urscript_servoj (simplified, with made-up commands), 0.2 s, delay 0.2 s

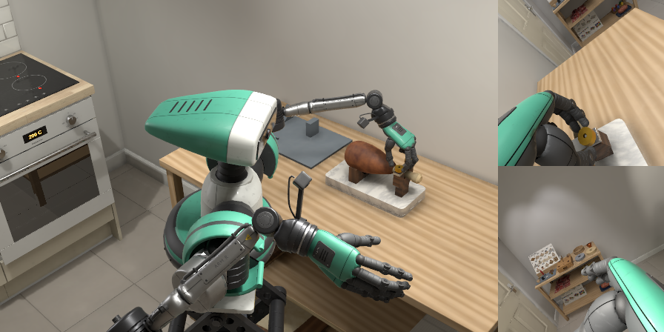R joints 89 123 -33 138 81 -66 119, 346 -398 535, 88 28 -37, 34 -94 8, 96, tips 15 -12 123, 21 106 124, 4 106 125, -13 107 122, -28 104 102. L joints 24 77 -12 91 97 -68 -33, 483 447 158, -1 1 -100, -83 56 1, 29, tips 17 -25 124, 24 -69 125, 5 -69 125, -10 -41 60, -21 -40 55. Torso joints 305. Base. Camera 213 -1267 1325, -10 82 -56, 100 7 -6
right: servoj([1.5577, 2.1408, -0.5809, 2.4064, 1.4212, -1.1470, 2.0806])
right: rq_move(0)
right: set_thumb([0.015, -0.012, 0.123])
right: set_index([0.021, 0.106, 0.124])
right: set_middle([0.004, 0.106, 0.125])
right: set_ring([-0.013, 0.107, 0.122])
right: set_little([-0.028, 0.104, 0.102])
left: servoj([0.4168, 1.3464, -0.2027, 1.5830, 1.6873, -1.1797, -0.5746])
left: rq_move(177)
left: set_thumb([0.017, -0.025, 0.124])
left: set_index([0.024, -0.069, 0.125])
left: set_middle([0.005, -0.069, 0.125])
left: set_ring([-0.010, -0.041, 0.060])
left: set_little([-0.021, -0.040, 0.055])
set_torso([0.305])
set_base([0.000, 0.000, 0.0000])

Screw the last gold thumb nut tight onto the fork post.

right: servoj([1.5548, 2.1370, -0.5739, 2.4055, 1.4213, -1.1520, 2.0824])
left: servoj([0.1571, 1.6050, -0.1507, 1.8758, 1.2662, -0.9274, 0.5446])
left: rq_move(175)
left: set_thumb([0.016, -0.024, 0.124])
left: set_index([0.024, -0.070, 0.125])
left: set_middle([0.006, -0.069, 0.125])
left: set_ring([-0.010, -0.041, 0.064])
left: set_little([-0.021, -0.040, 0.057])
set_base([0.000, 0.000, -0.0004])
